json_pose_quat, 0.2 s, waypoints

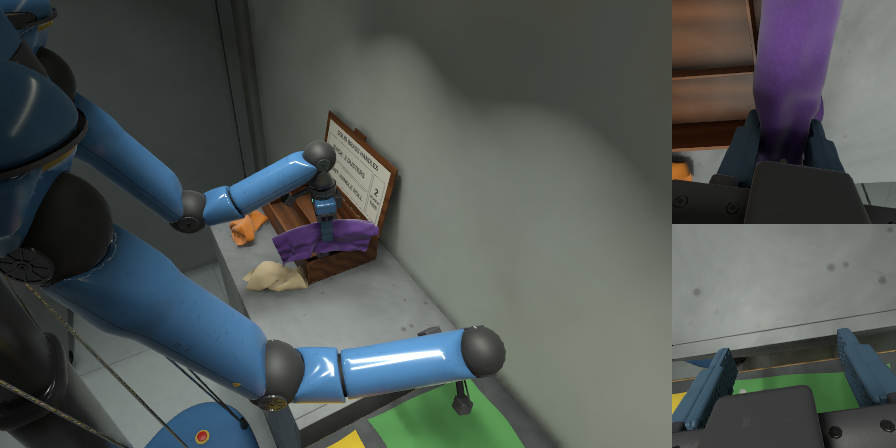R 547 -301 126, 0 56 -83, 100 -3 -2, 94. L 558 93 159, 4 -1 -100, -30 -95 0, 40. Base. Camera 171 -632 880, 38 66 -65, 87 -50 0
{"right": {"position": [0.547, -0.301, 0.126], "rotation": [0.213, -0.689, -0.662, -0.204], "gripper": 0.094}, "left": {"position": [0.558, 0.093, 0.159], "rotation": [0.001, 0.988, -0.154, 0.020], "gripper": 0.040}, "base": [0.000, 0.000, 0.000]}

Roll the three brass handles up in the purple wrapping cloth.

{"right": {"position": [0.546, -0.301, 0.126]}, "left": {"position": [0.560, 0.108, 0.161], "rotation": [-0.003, 0.978, -0.209, 0.020], "gripper": 0.031}}
